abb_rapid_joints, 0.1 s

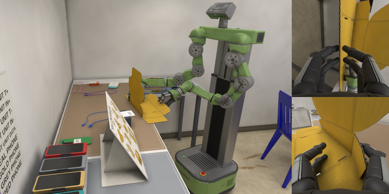R joints 39 -12 58 39 108 -103 28, 566 -279 829, 66 71 -25, 73 -68 1, 72, tips 18 -44 147, 18 44 146, -18 45 147, -18 -45 147. L joints -67 -28 46 84 -31 -80 -95, 419 -130 826, 88 -16 -45, 44 -8 89, 5, tips 19 12 145, 18 -9 145, -18 -8 144, -18 15 146. Torso joints 617. Base. Camera 1273 1190 1464, -45 -82 -35, -88 47 3
T_ROB_R: MoveAbsJ [38.9,-11.7,58.1,39.4,107.8,-102.6,28.5], vmax, fine, tool0;
T_ROB_R: g_MoveTo 71.9;
T_ROB_R: Set_thumb [18.4,-43.7,146.6];
T_ROB_R: Set_index [18.4,44.2,146.4];
T_ROB_R: Set_middle [-18.4,45.0,146.8];
T_ROB_R: Set_ring [-18.4,-44.6,146.7];
T_ROB_L: MoveAbsJ [-67.3,-28.3,46.5,84.5,-30.9,-80.4,-94.9], vmax, fine, tool0;
T_ROB_L: g_MoveTo 4.6;
T_ROB_L: Set_thumb [18.7,11.7,144.9];
T_ROB_L: Set_index [18.4,-8.9,145.1];
T_ROB_L: Set_middle [-18.4,-8.1,144.3];
T_ROB_L: Set_ring [-18.4,15.3,145.9];
Set_torso [616.8];
Set_base [0.0,0.0,0.0];

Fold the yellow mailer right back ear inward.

T_ROB_R: MoveAbsJ [38.5,-12.1,56.6,39.8,105.8,-101.1,24.6], vmax, fine, tool0;
T_ROB_R: g_MoveTo 68.9;
T_ROB_R: Set_thumb [18.4,-44.4,146.5];
T_ROB_R: Set_index [18.4,40.6,146.9];
T_ROB_R: Set_middle [-18.4,37.0,146.8];
T_ROB_R: Set_ring [-18.4,-39.8,147.7];
T_ROB_L: MoveAbsJ [-63.9,-25.0,51.7,82.3,-17.7,-90.4,-99.0], vmax, fine, tool0;
T_ROB_L: g_MoveTo 1.1;
T_ROB_L: Set_thumb [18.7,12.4,144.9];
T_ROB_L: Set_index [18.4,-4.7,143.0];
T_ROB_L: Set_middle [-18.4,-4.0,142.6];
T_ROB_L: Set_ring [-18.4,15.7,145.9];
Set_torso [615.7];
Set_base [-0.1,0.0,0.0];
